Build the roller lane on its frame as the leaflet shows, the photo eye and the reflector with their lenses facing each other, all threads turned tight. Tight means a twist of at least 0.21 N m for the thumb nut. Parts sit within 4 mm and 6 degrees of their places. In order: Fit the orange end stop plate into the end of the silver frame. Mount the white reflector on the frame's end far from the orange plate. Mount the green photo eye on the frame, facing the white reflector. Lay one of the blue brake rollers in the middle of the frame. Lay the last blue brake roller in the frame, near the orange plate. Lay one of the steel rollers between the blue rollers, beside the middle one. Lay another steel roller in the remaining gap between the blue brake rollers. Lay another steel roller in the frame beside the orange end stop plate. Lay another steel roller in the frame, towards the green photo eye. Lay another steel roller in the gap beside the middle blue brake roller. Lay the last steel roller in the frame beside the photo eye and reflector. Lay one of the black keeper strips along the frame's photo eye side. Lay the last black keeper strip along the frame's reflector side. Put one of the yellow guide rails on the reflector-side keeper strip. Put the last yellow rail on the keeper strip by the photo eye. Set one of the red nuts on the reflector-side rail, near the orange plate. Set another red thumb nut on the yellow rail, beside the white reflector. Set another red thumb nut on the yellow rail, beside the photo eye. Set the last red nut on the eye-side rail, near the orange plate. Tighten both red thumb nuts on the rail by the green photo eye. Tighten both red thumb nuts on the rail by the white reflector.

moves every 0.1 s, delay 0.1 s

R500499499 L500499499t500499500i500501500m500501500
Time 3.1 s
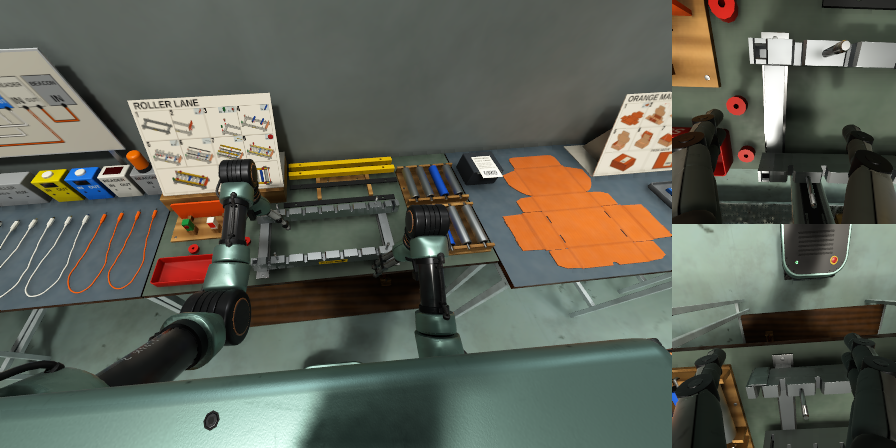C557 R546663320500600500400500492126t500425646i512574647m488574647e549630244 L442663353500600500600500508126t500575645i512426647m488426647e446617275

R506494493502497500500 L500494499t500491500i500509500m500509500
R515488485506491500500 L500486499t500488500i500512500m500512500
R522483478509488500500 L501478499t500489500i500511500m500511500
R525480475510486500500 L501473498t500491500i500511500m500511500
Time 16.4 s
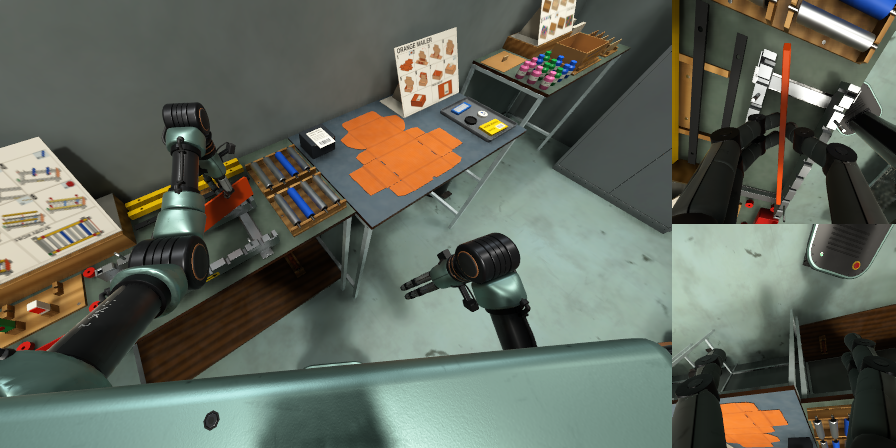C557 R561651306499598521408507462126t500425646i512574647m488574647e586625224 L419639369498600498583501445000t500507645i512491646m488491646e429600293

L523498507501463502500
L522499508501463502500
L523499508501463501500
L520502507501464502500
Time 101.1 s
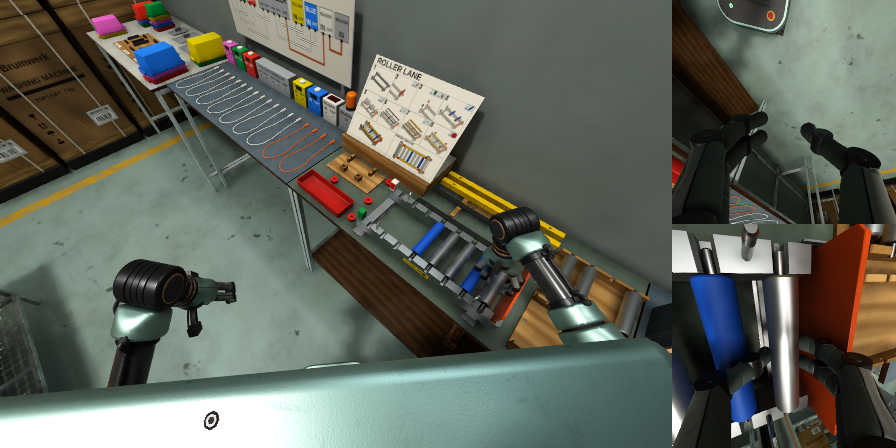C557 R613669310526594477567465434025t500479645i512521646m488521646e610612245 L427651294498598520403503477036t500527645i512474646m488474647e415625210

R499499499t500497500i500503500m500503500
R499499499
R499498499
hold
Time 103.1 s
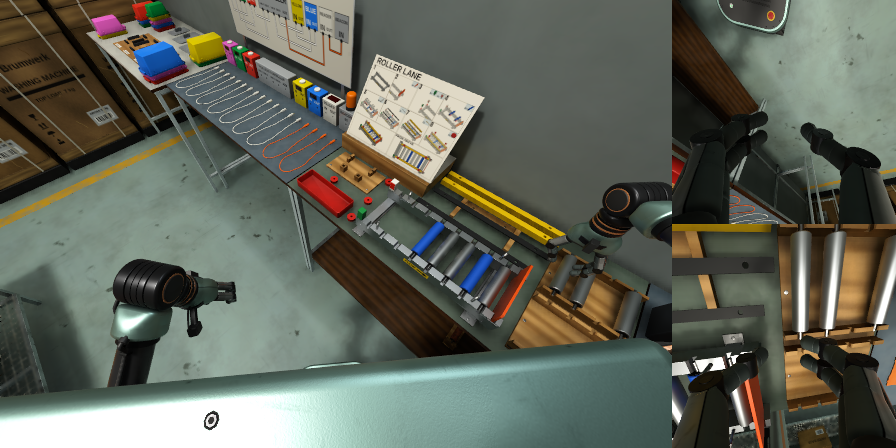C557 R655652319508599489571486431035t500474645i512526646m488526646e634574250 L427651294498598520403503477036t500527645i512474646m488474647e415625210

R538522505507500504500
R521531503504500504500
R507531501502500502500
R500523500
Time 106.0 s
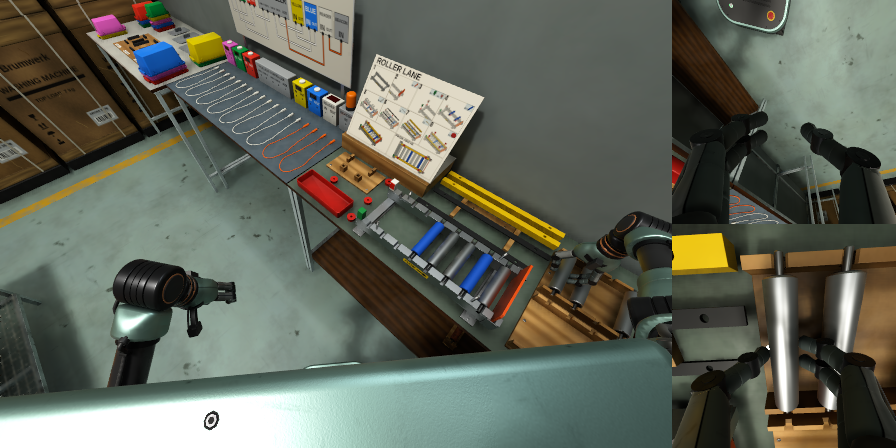C557 R672676322500600500572500430030t500476645i512523646m488523646e622593265 L426651294498598520403503477036t500527645i512474646m488474647e415625210

Rt500512496i500491498m500491498
Rt500524489i500479493m500481493
Rt500533482i500472489m500472488
R500489499
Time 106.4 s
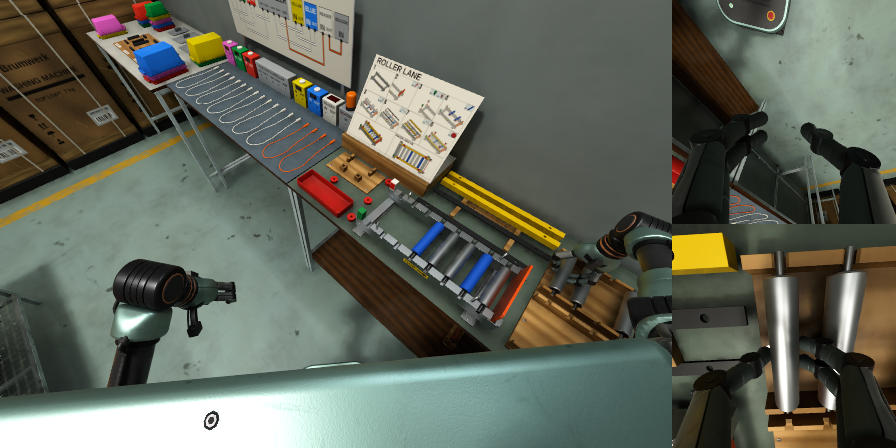C557 R672676322500600500572500430026t500479645i512522646m488522646e622593265 L426651294498598520403503477036t500527645i512474646m488474647e415625210

R499472499501500499500t500532483i500473489m500472488
R494458501
R485452503
R473455508
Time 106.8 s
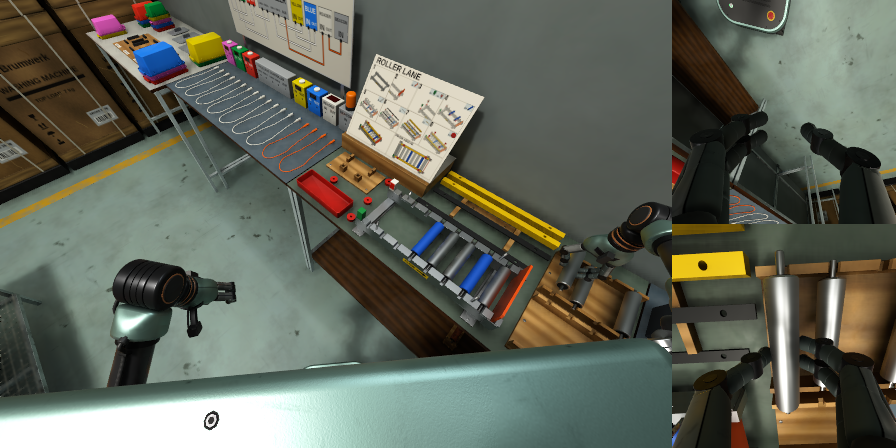C557 R670665322501600500572500430025t500480644i512522646m488522646e626588258 L426651294498598520403503477036t500527645i512474646m488474647e414625210

R461465513
R454477516
R451485518
R451492518
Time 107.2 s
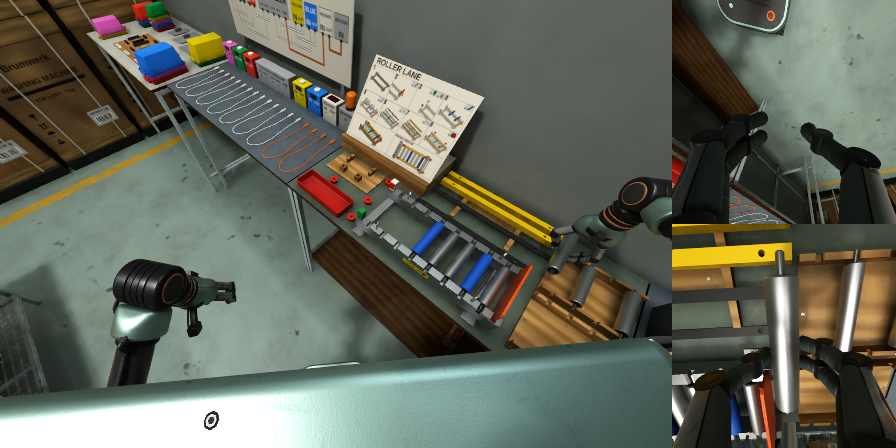C557 R654652328501600500572499430025t500480644i512522646m488522646e632580253 L426651294498598520403503477036t500527645i512474646m488474647e415625210

R450496519500500501500
R448497519
R449498518
R450498518
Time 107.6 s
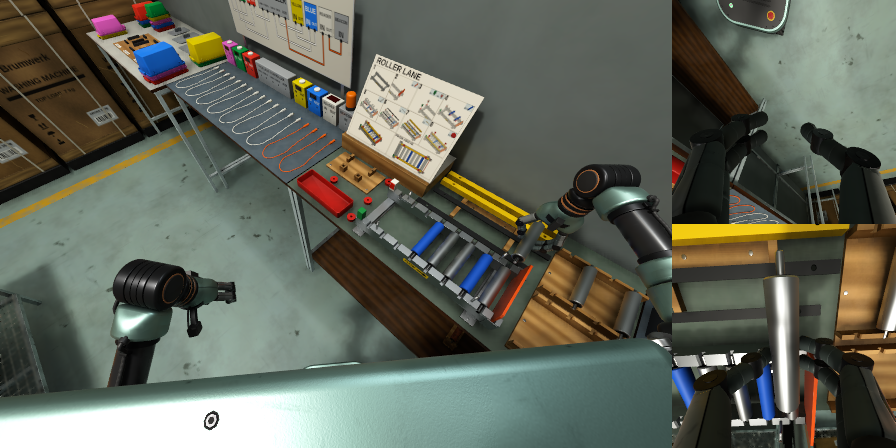C557 R633651337500600500572500430025t500480644i512522646m488522646e626590256 L426651294498598520403503477036t500527645i512474646m488474647e415625210

R448498519
R448498519
R450498518
R449498518
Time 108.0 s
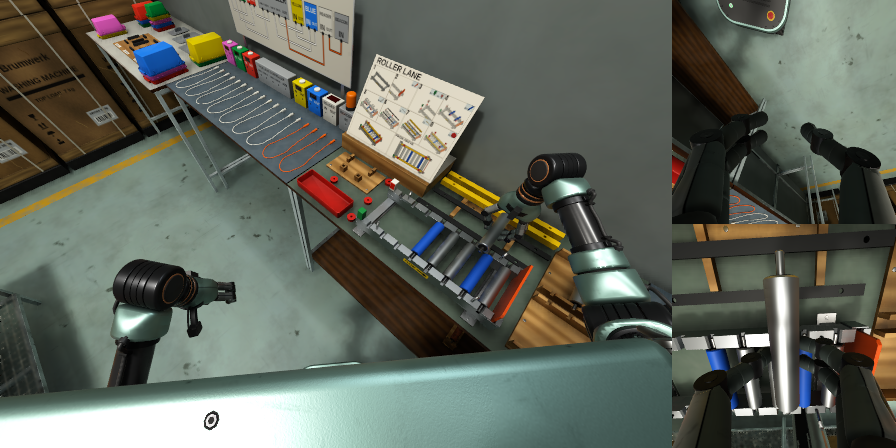C557 R612651345500600500572500430025t500480644i512522646m488522646e613603265 L426651294498598520403503477036t500527645i512474646m488474647e415625210

R449498518
R448499518
R449499518
R450498518
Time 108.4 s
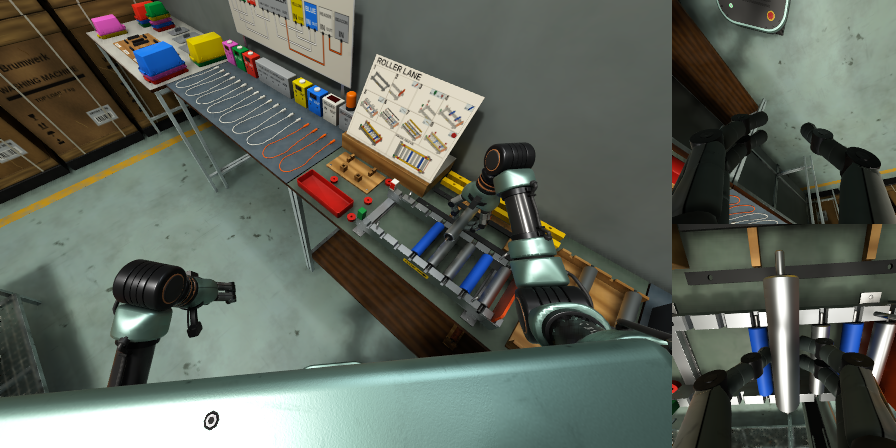C557 R590651353500600500571500430025t500480644i512522646m488522646e595613275 L427651294498598520403503477036t500527645i512474646m488474647e415625210

R450498518
R449498518
R450498518
R454504517
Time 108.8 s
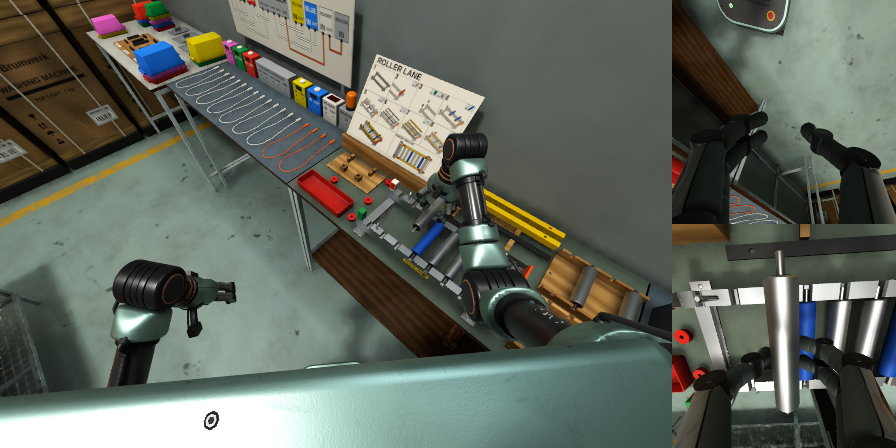C557 R569651361500600500572500430025t500480644i512522646m488522646e574616284 L427651294498598520403503477036t500527645i512474646m488474647e415625210

R458514515
R470523510
R484527505
R496524500
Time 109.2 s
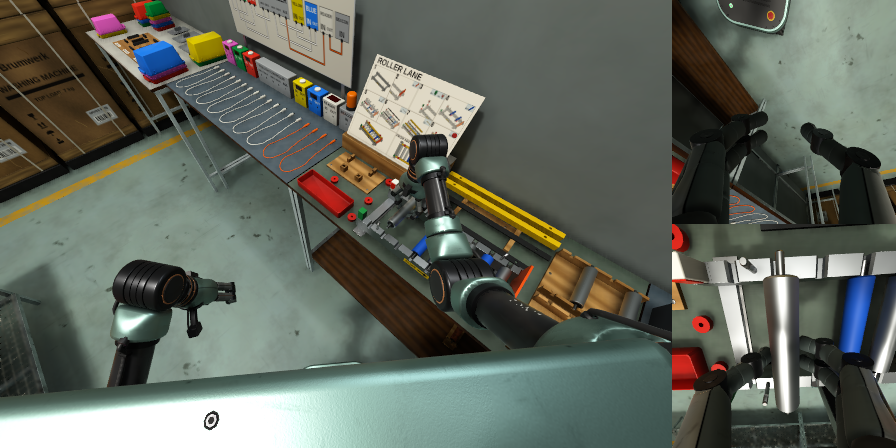C557 R554658367500600500572499430025t500480644i512522646m488522646e559614289 L427651294498598520403503477036t500527645i512474646m488474647e416624209

R501516498
R501508499
hold
Rt500531484
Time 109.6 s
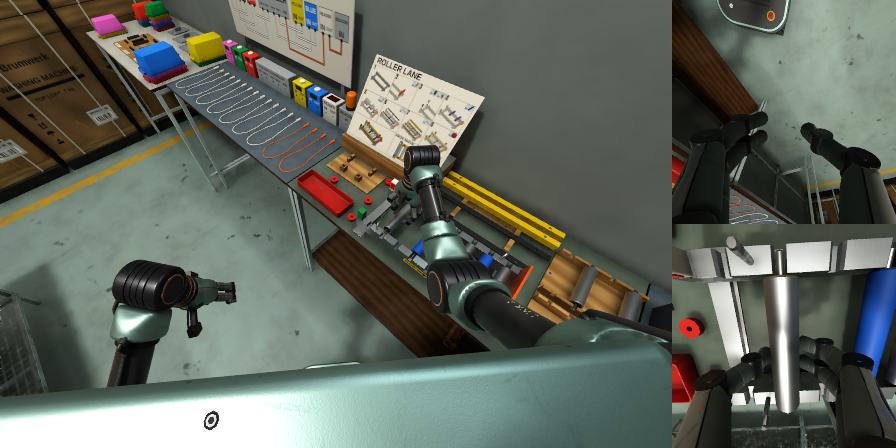C557 R553665368500600500572500430025t500480644i512522646m488522646e558615288 L427651294498598521403503477036t500527645i512474646m488474647e415624209

hold
hold
hold
R501498498
R502498498
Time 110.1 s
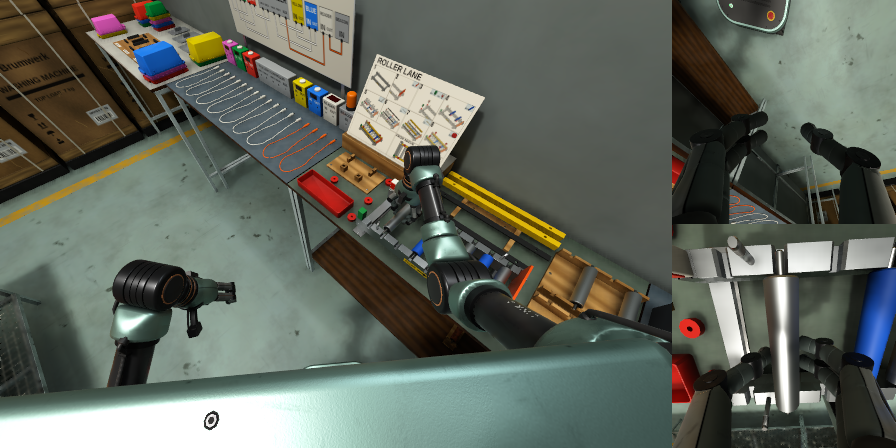C557 R553665368500600500572500430025t500480644i512522646m488522646e558615288 L427651294498598520403503477036t500527645i512474646m488474647e415624209

hold
hold
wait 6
R500501500
R500503501500500499500
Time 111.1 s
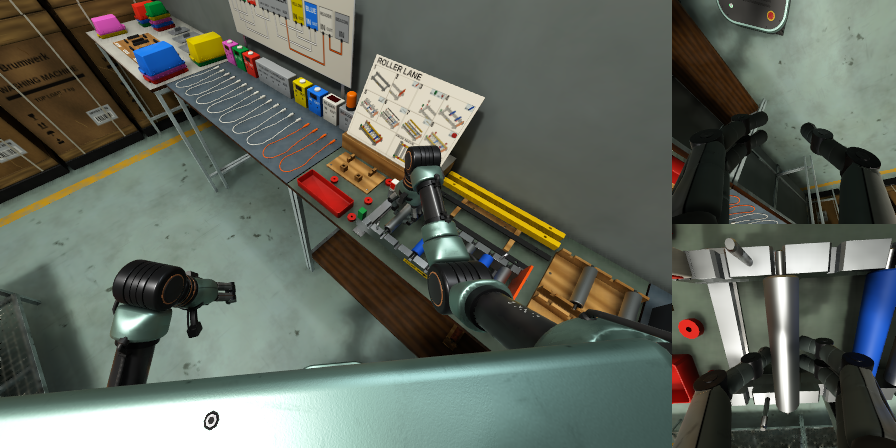C557 R554665367500600500572500430025t500480644i512522646m488522646e558615288 L427651294498598520403503477036t500527645i512474646m488474647e415624210

R500504501
R500504500
R501506499
R501507498
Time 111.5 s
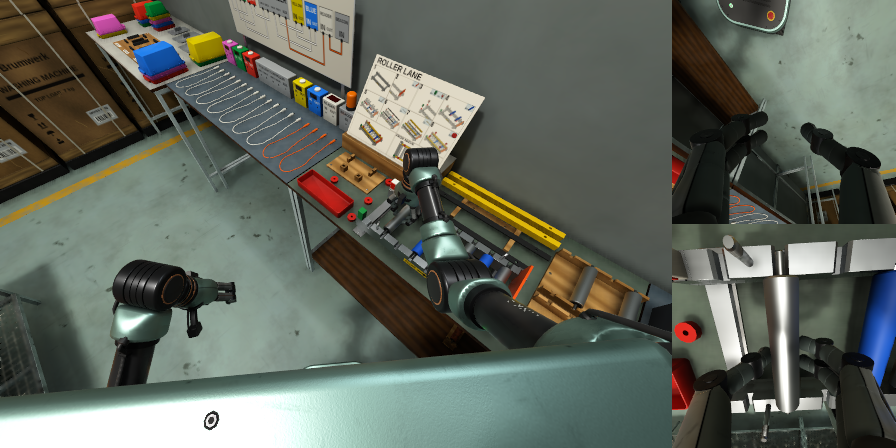C557 R554667368501600500572499430025t500480644i512522646m488522646e558614289 L427651294498598520403503477036t500527645i512474646m488474647e415624209

R500508498
R500508499
R500506499
hold
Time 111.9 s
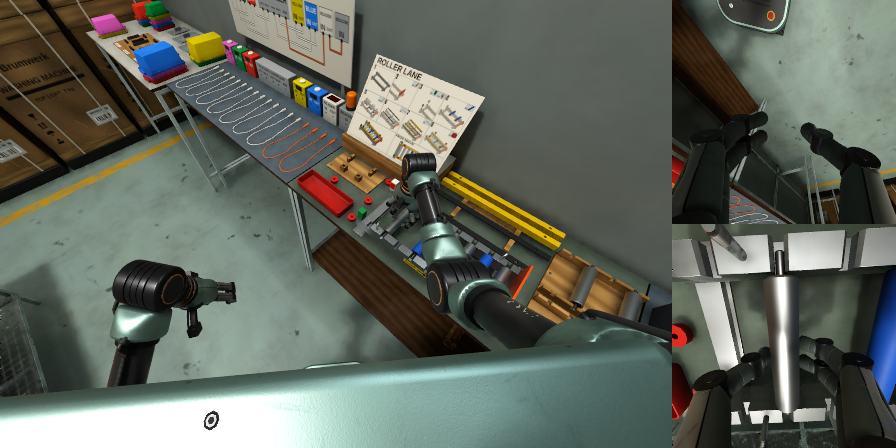C557 R554671368501600500572499430025t500480644i512522646m488522646e558615289 L427651294498598521403503477036t500527645i512474646m488474647e415625210

hold
hold
R500500499t500524490i500479492m500478491
R500498499t500508497i500492498m500492498
Rt500499500i500501500m500501500
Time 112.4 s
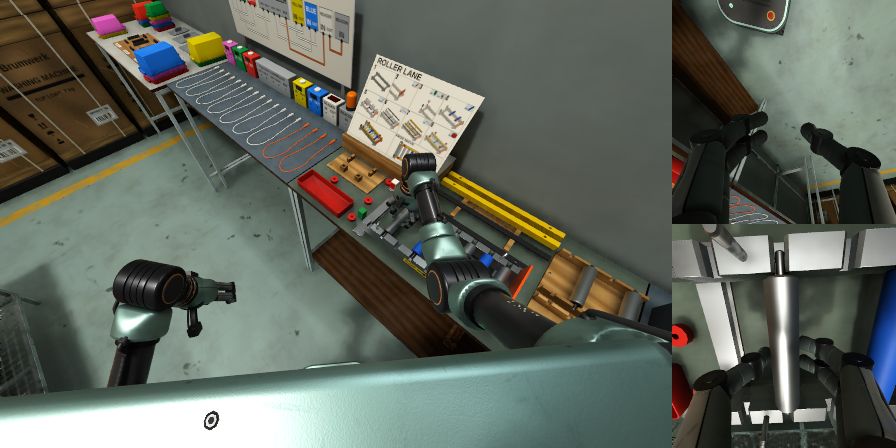C557 R554671368501600500572499430025t500480644i512522646m488522646e558614289 L427651294498598521403503477036t500527645i512474646m488474647e416625210

R500499499t500498500i500502500m500502500
Rt500498500i500503500m500503500
R501496498t500498500i500503500m500503500
R501485498
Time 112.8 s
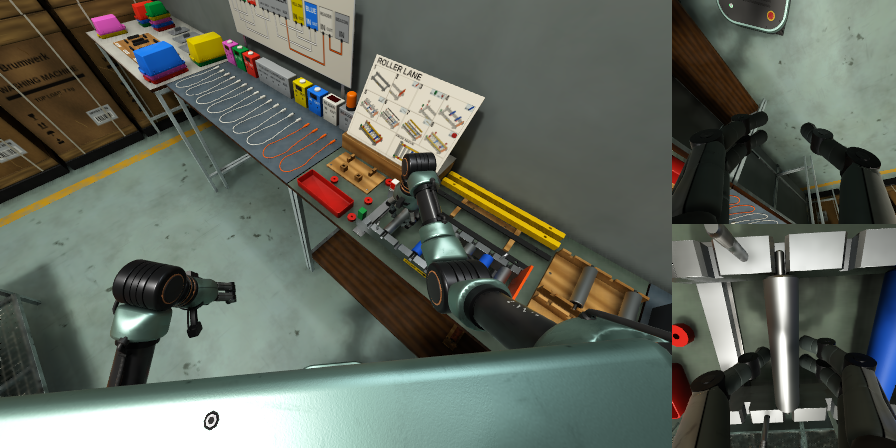C557 R553671368501600500572499430031t500476645i512525646m488525646e558615289 L427651294498598520403503477036t500527645i512474646m488474647e416625210

R501471499i500501500m500501500
R500460499t500498500m500501500
R500458499t500497500i500501500
R500472499t500497501
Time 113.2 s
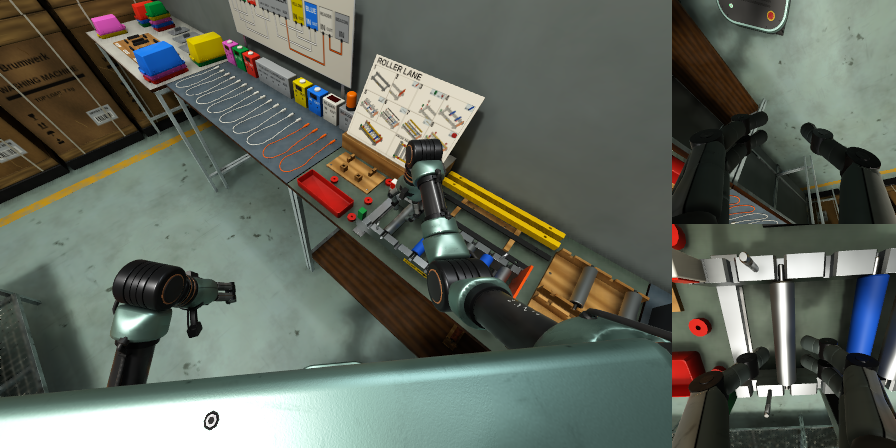C557 R553658368501600501572500430034t500475645i512526646m488526646e558614289 L427651294498598520403503477036t500527645i512474646m488474647e415625210

R500489499
hold
hold
R501499499
hold
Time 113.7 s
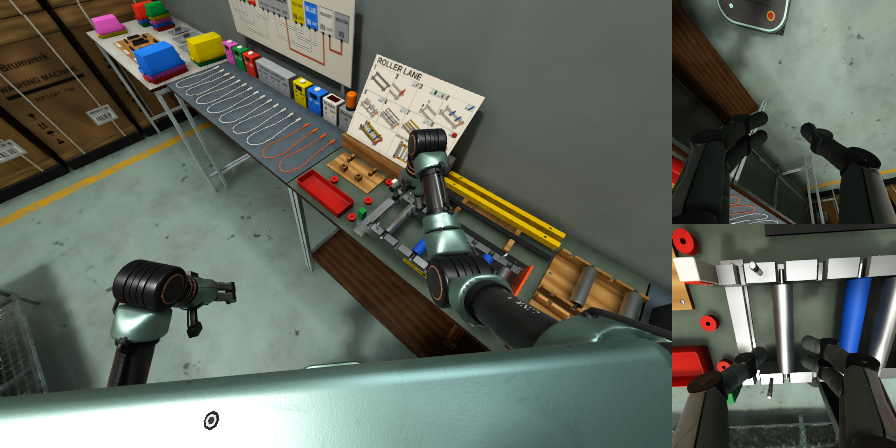C557 R553653368501600500572499430038t500472646i512527646m488527646e558613290 L427651294498598520403503477036t500527645i512474646m488474647e415625210

B498496496
B492486485
B483473471
B476462460
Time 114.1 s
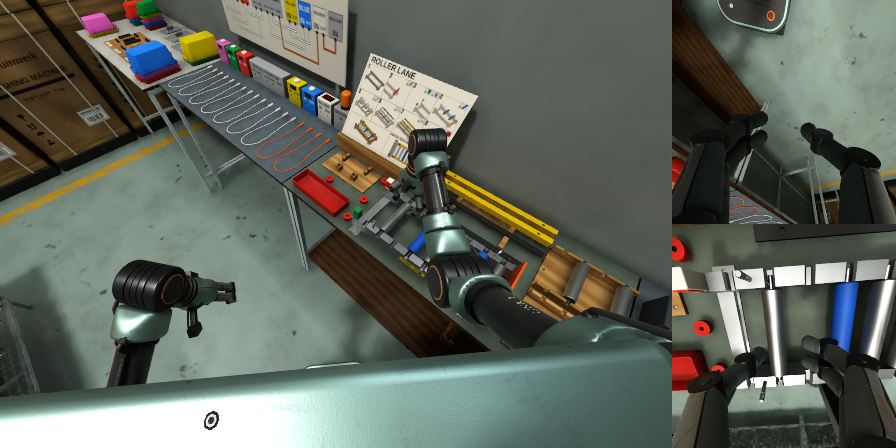C557 R555653368502600500572498430038t500472646i512527646m488527646e559613291 L428652294499598520403504477036t500527645i512474646m488474647e417624208

B474459457
B477462460
B484474472
B493488487
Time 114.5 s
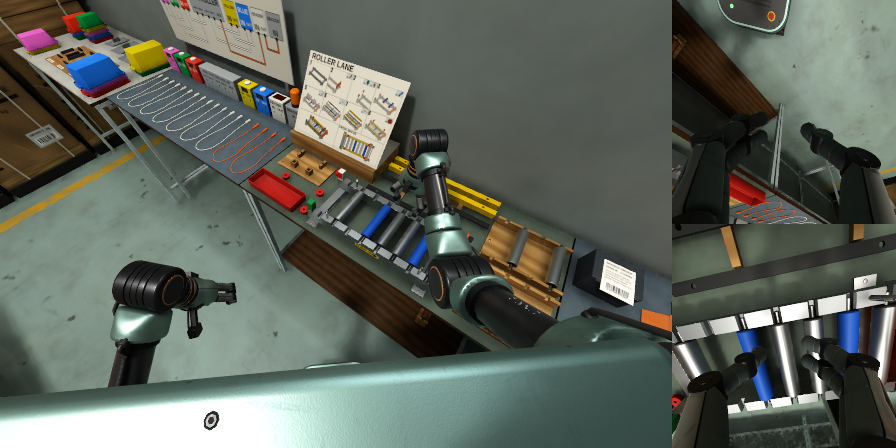C556 R552654368500600500571500430038t500472646i512527646m488527646e552613293 L425650294497598521403502477036t500527645i512474646m488474647e411625210

hold
hold
hold
hold
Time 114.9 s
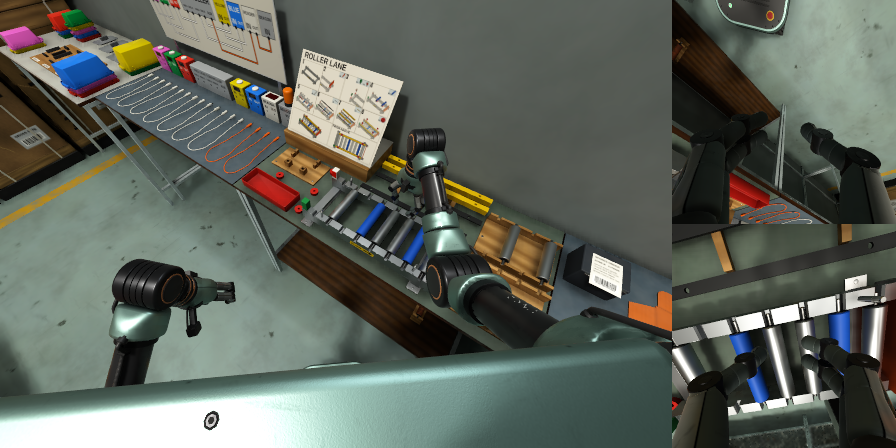C557 R554653368502600500572499430038t500472646i512527646m488527646e560613290 L427652294499598520403503477036t500527645i512474646m488474647e417624209

hold
hold
hold
hold
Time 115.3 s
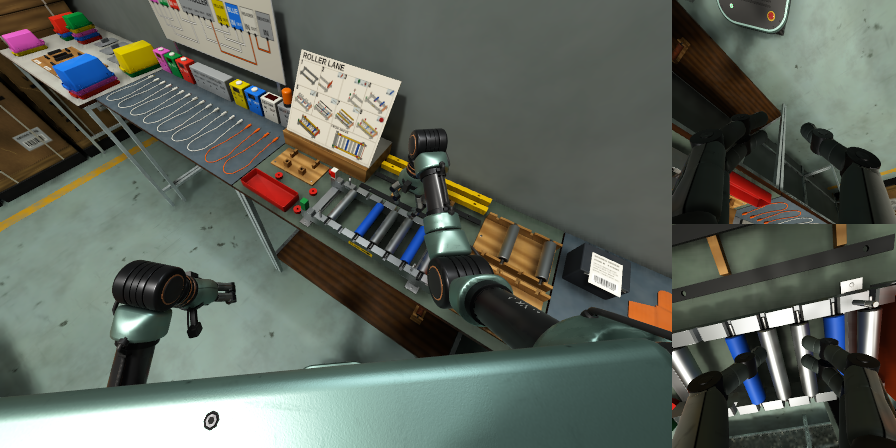C557 R553654368501600500572500430038t500472646i512527646m488527646e557613291 L426651294498598521403503477036t500527645i512474646m488474647e414625210

hold
R515499496500486500500
R532499491500471500500
R540499489500465500500
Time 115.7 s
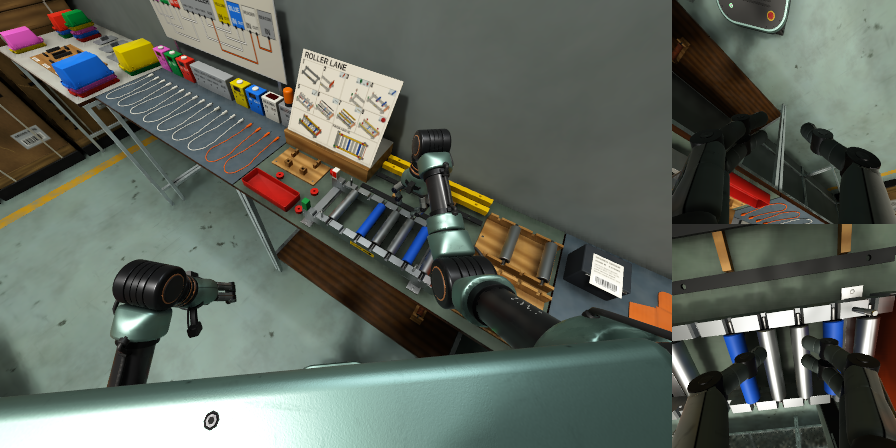C557 R558653367502600500580499441038t500472646i512527646m488527646e561613290 L427651294498598520403503477036t500527645i512474646m488474647e416624209

R538499489500465501500
R537499491499464500500
R536500491499464500500
R535499491500464500500
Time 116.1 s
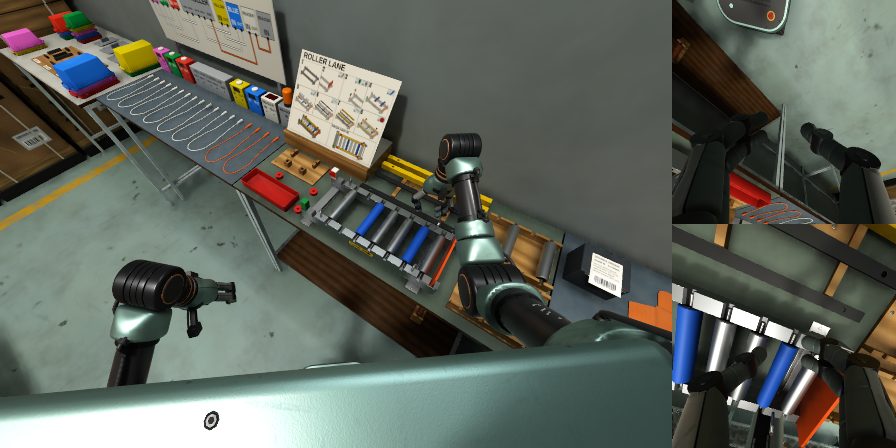C557 R573653364501600500599499489038t500472646i512527646m488527646e572615287 L427651294498598521403503477036t500527645i512474646m488474647e415625210

R535499490500465500500
R537499490500464500500
R537499490500464500500
R536499490500465500500
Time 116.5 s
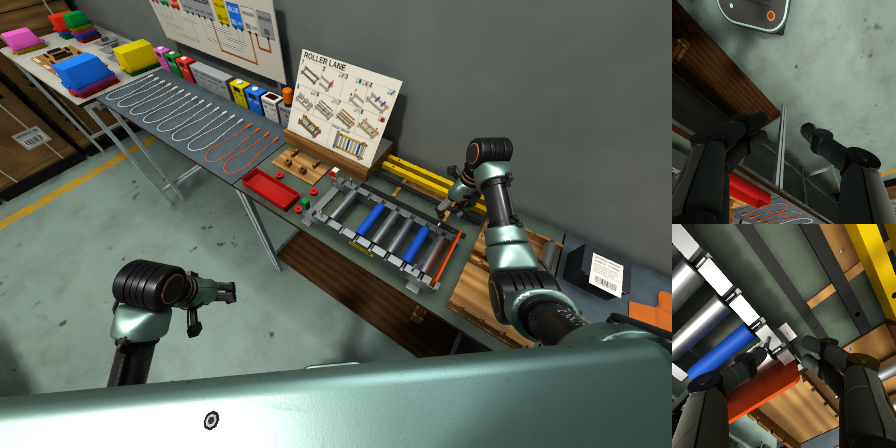C557 R589653360501600501591499541038t500472646i512527646m488527646e585613283 L427651294498598521403503477036t500527645i512474646m488474647e415625210

R535499491500465500500
R536499491500464500500
R536499491499464500500
R536498490499465500500
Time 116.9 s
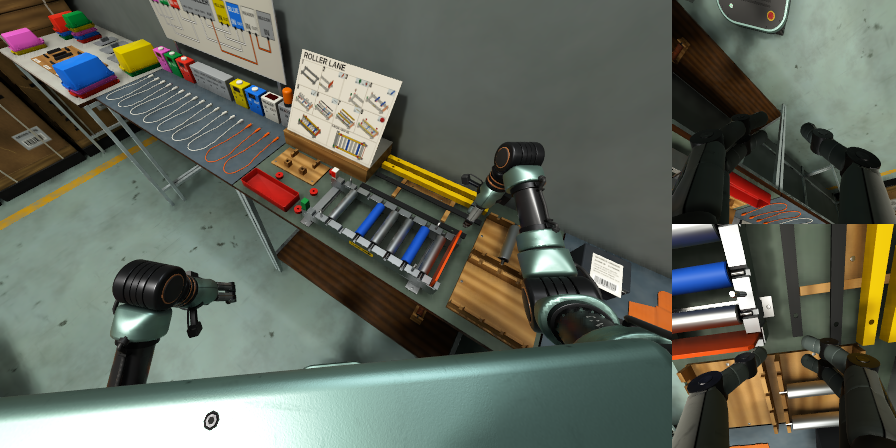C557 R604654356500600500559500581038t500472646i512527646m488527646e597610278 L427651294498598520403503477036t500527645i512474646m488474647e415625210

R536498490500465500500
R536499490500464500500
R536499490500464500500
R535499491500464500500
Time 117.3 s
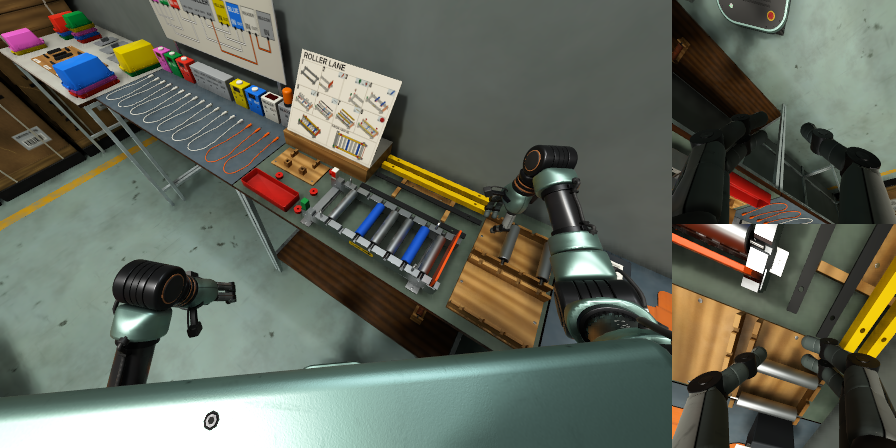C557 R620654353500600500511500599038t500472646i512527646m488527646e606605275 L427651294498598521403503477036t500527645i512474646m488474647e415625210

R535499491500464500500
R535498491500465500500
R534500491500465500500
R527509492501465500500
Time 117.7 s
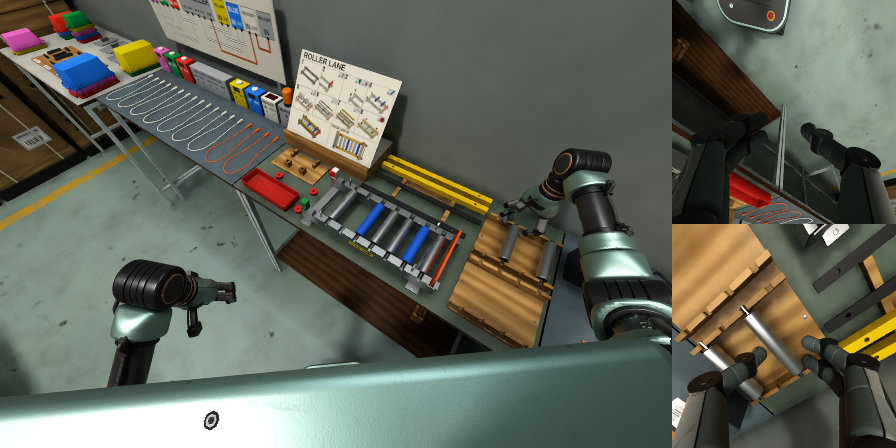C557 R635654349500600500460500592038t500472646i512527646m488527646e613599273 L427651294498598520403503477036t500527645i512474646m488474647e415625210

R518519494501466500500
R509525496500471500500
R502526499500477499500
R499521499500486499500
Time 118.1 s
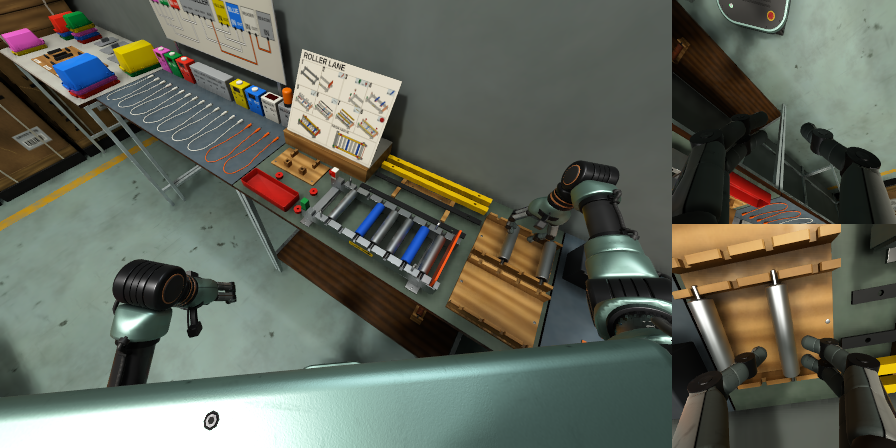C557 R642662348499600500423499564038t500472646i512527646m488527646e614598273 L426651294498598521403503477036t500527645i512474646m488474647e415625210

R498513499
hold
hold
hold
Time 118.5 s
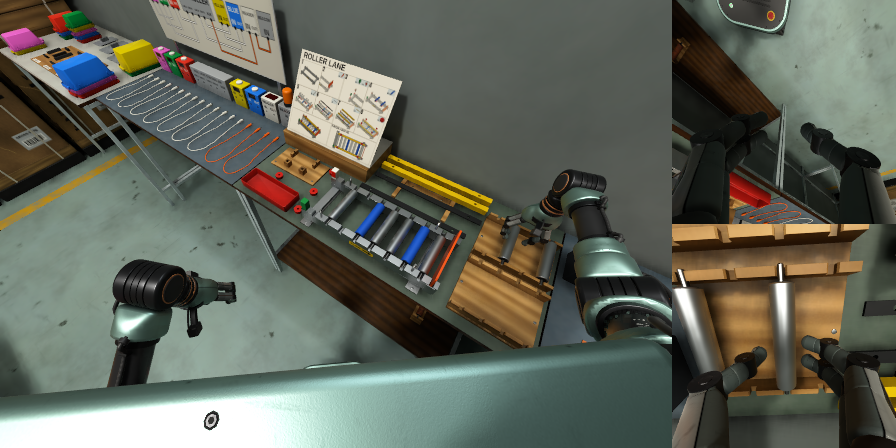C557 R642668348500600500418500558038t500472646i512527646m488527646e612600275 L427651294498598520403503477036t500527645i512474646m488474647e415625210

hold
R499499499
hold
hold
hold
hold
R499499499
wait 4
R500507499
R500515499
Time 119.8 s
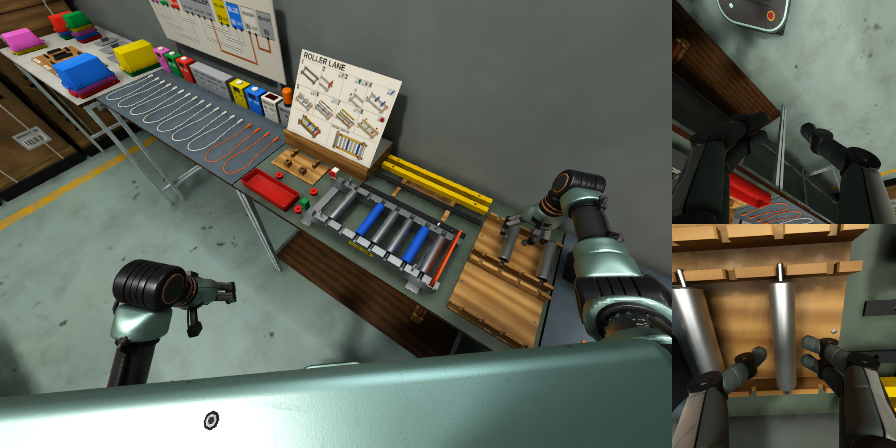C557 R642668348500600500418500558038t500472646i512527646m488527646e611600275 L427651294498598520403503477036t500527645i512474646m488474647e415625210

R500518499
R500516499
R499510499
hold
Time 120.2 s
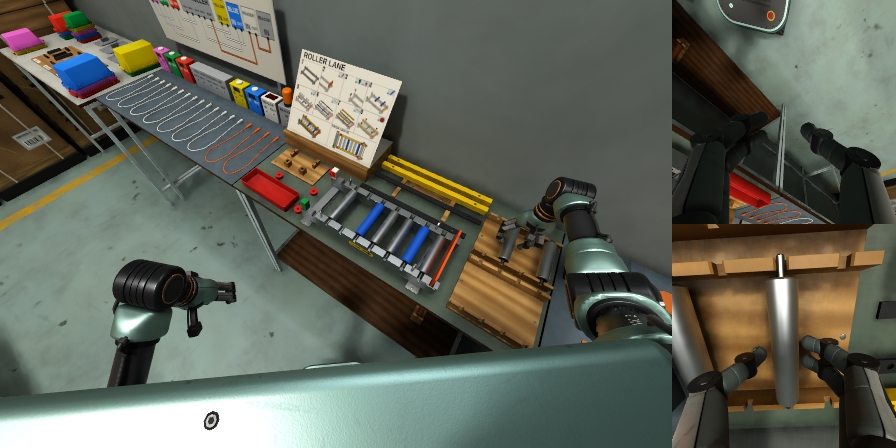C557 R642675348500600500418500558038t500472646i512527646m488527646e609601277 L427651294498598520403503477036t500527645i512474646m488474647e415625210

hold
hold
hold
Rt500505500i500496500m500496500
Ri500495500m500495500
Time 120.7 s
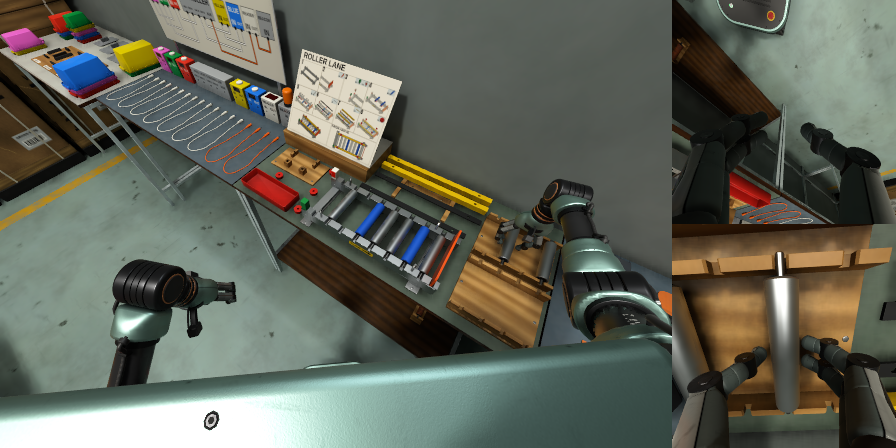C557 R642676348500600500418500558038t500472646i512527646m488527646e608601278 L427651294498598521403503477036t500527645i512474646m488474647e415625210

Rt500505500
Rt500505500i500495500m500495500
Rt500501500i500499500m500499500
Rt500514495i500490497m500490497
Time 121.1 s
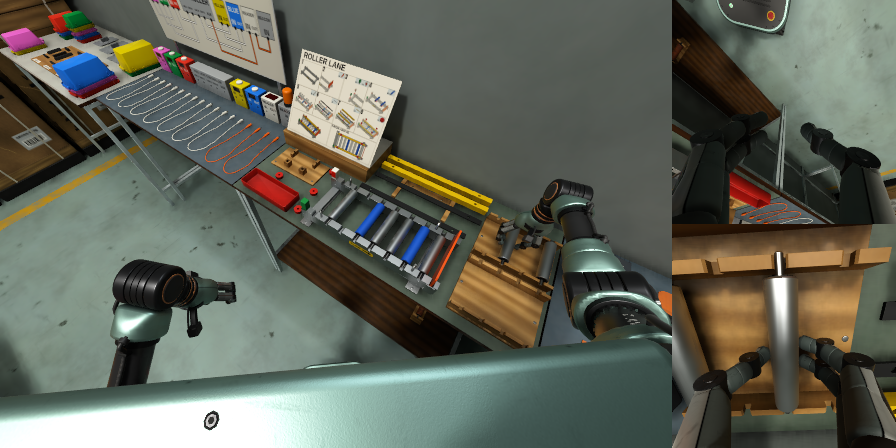C557 R642676348500600500418500558029t500477646i512523647m488523647e608601277 L427651294498598520403503477036t500527645i512474646m488474647e415625210

Rt500526488i500481493m500480493
Rt500535481i500473488m500473488
R499495499t500533482m500473488
R499481499i500472488m500472488
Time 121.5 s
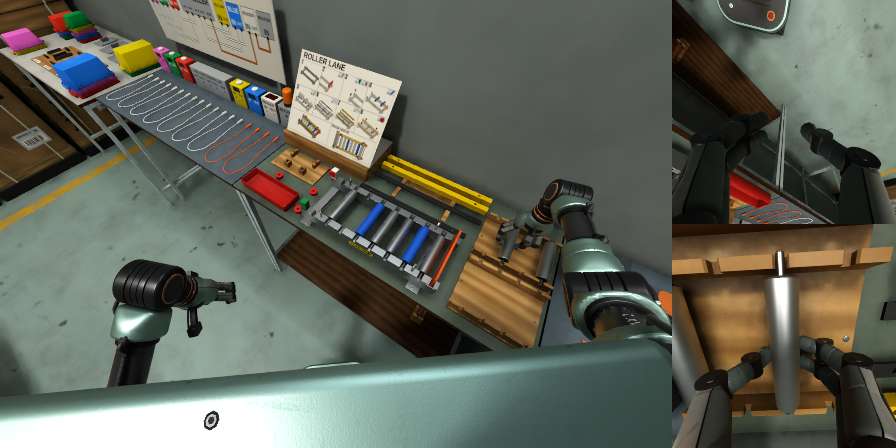C557 R642676348500600500418500558025t500480645i512522646m488522646e608601277 L427651294498598520403503477036t500527645i512474646m488474647e415625210

R498464499
R490454500
R479453503
R466462506
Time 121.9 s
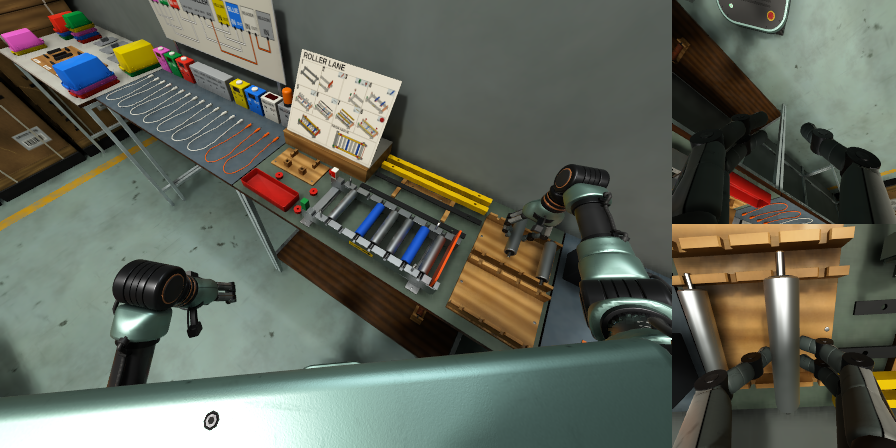C557 R639661348500600500418500558025t500480644i512522646m488522646e612599273 L426651294498598520403503477036t500527645i512474646m488474647e415625210

R456472509
R449482510
R447489511
R447494510
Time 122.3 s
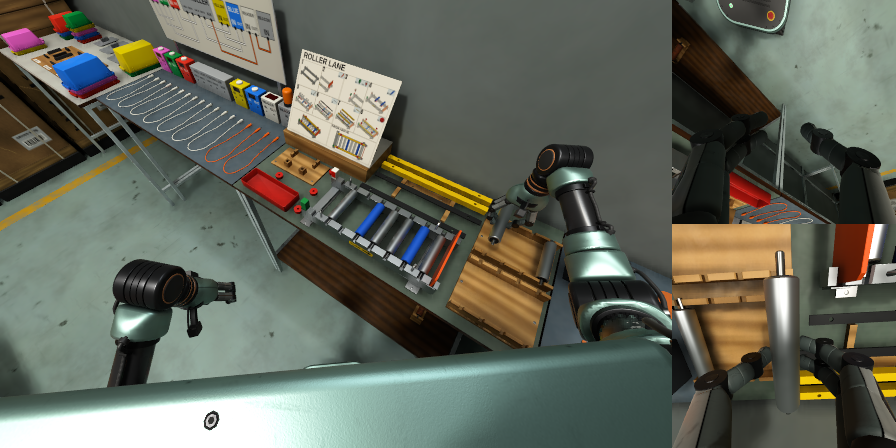C557 R621651352500600500418500558025t500480644i512522646m488522646e610602274 L427651294498598520403503477036t500527645i512474646m488474647e415625210

R446496510
R447498510
R447498510
R446498510
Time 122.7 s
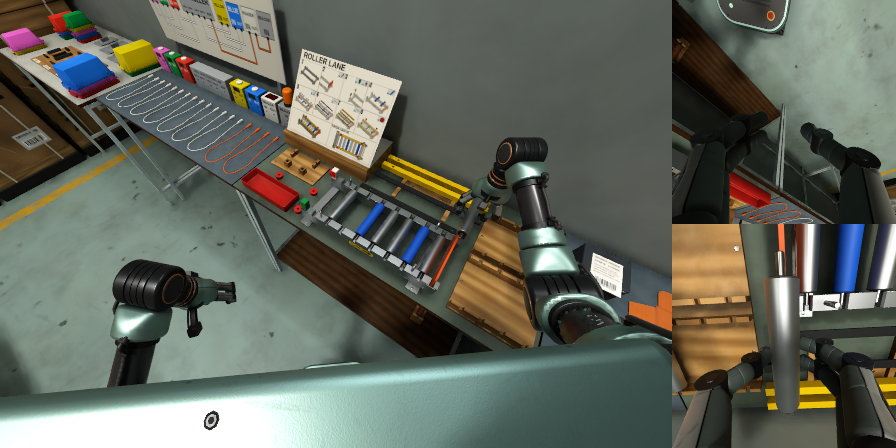C557 R599651357500600500418500558025t500480644i512522646m488522646e597609279 L427651294498598520403503477036t500527645i512474646m488474647e415625210

R447498511
R447498511
R447499510
R447499510
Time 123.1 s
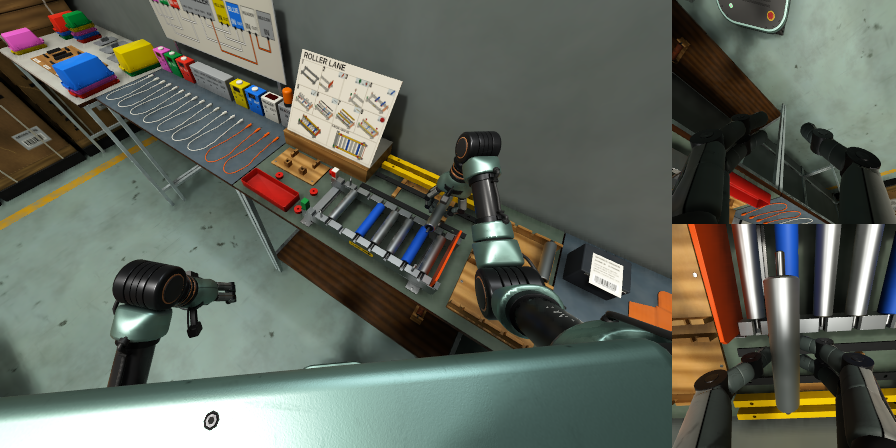C557 R576651362500600500418500558025t500480644i512522646m488522646e580614285 L427651294498598520403503477036t500527645i512474646m488474647e415625210

R448498510
R447498510
R447498510
R447498510
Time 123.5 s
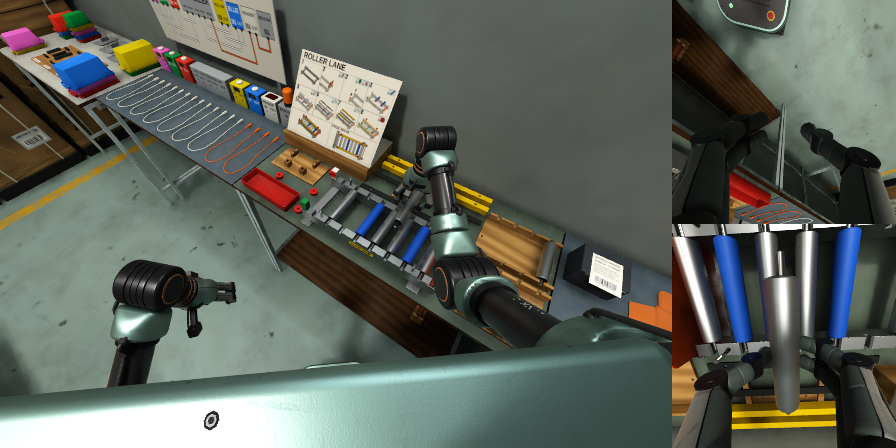C557 R554651367500600500418500558025t500480644i512522646m488522646e561614290 L427651294498598520403503477036t500527645i512474646m488474647e416625210

R447498511
R447499511
R449500510
R453508508
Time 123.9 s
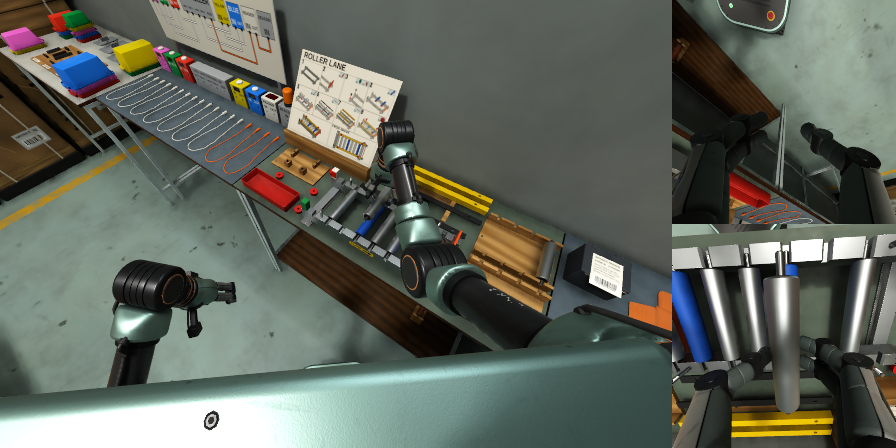C557 R531651372500600500418500558025t500480644i512522646m488522646e545608294 L427651294498598520403503477036t500527645i512474646m488474647e416625209

R462518507
R477526504
R492527501
R499521499
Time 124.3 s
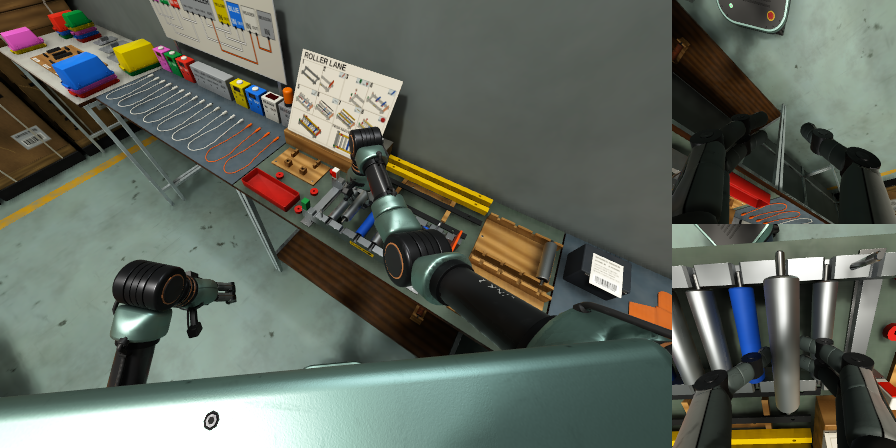C557 R518660375501600499418501558025t500480644i512522646m488522646e537602297 L427651294498598520403503477036t500527645i512474646m488474647e416624209

R502511499
hold
R501500498
hold
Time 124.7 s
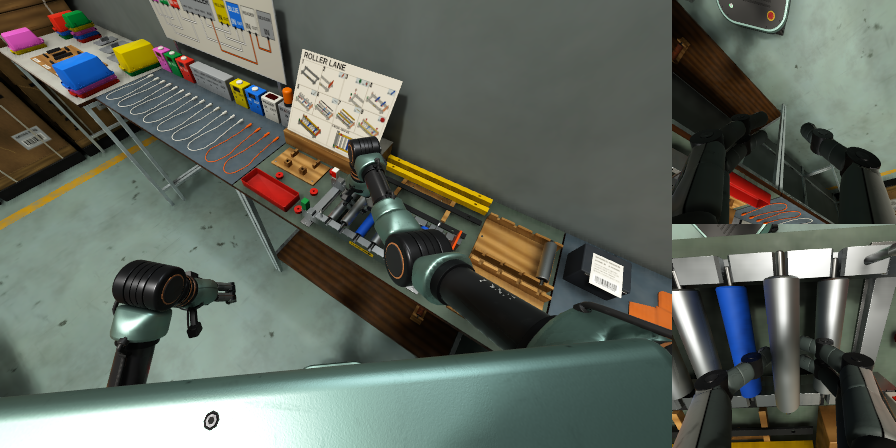C557 R517665375500600500418500558025t500480644i512522646m488522646e536602297 L427651294498598520403503477036t500527645i512474646m488474647e415624209

hold
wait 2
R502498498
R503498498
hold
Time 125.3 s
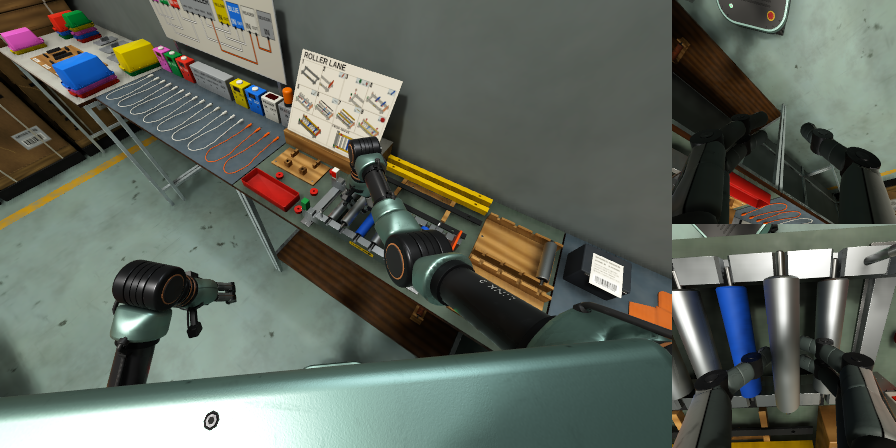C557 R518665375500600500418500558025t500480644i512522646m488522646e537602297 L427651294498598520403503477036t500527645i512474646m488474647e416624209

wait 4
Rt500531484m500471487
hold
hold
R500501500
R500504501
R501505500501499500500
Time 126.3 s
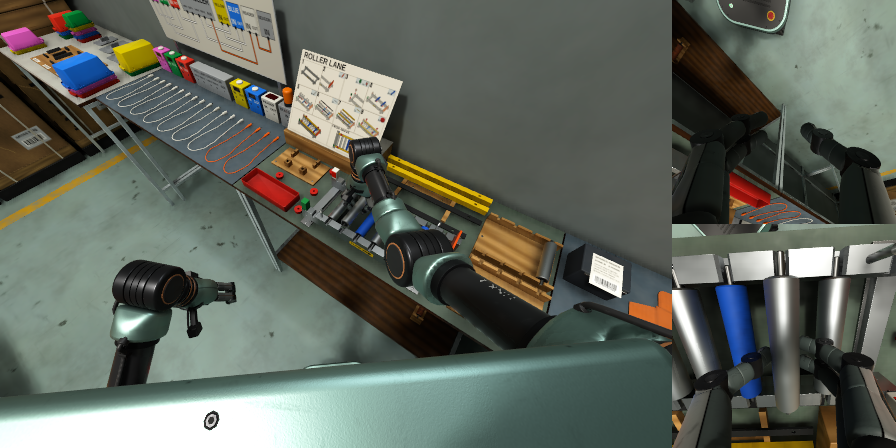C557 R518666375500600500418500558025t500480645i512522646m488522646e537602297 L427651294498598521403503477036t500527645i512474646m488474647e416624209

R501505500
R501506499
R501506499
R501507498
